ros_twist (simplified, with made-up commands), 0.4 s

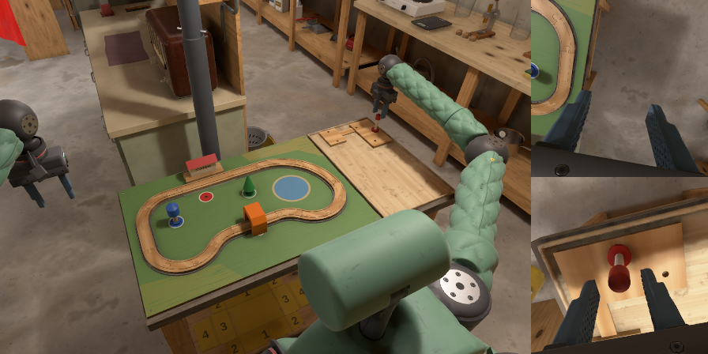R 882 -702 109, 0 0 -100, -100 0 0, 42. L 621 478 365, 0 0 -100, -1 100 0, 54. Base. Camera -121 265 965, 67 -29 -68, -41 -91 -2

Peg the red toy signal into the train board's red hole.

right_twist: {linear: {x: -0.001, y: -0.002, z: -0.052}, angular: {x: 0.00, y: 0.00, z: 0.00}}
right_gripper: {position: 0.042}
left_twist: {linear: {x: -0.001, y: 0.000, z: 0.000}, angular: {x: 0.00, y: 0.00, z: 0.00}}
left_gripper: {position: 0.054}
cmd_vel: {linear: {x: 0.000, y: 0.000}, angular: {z: 0.000}}
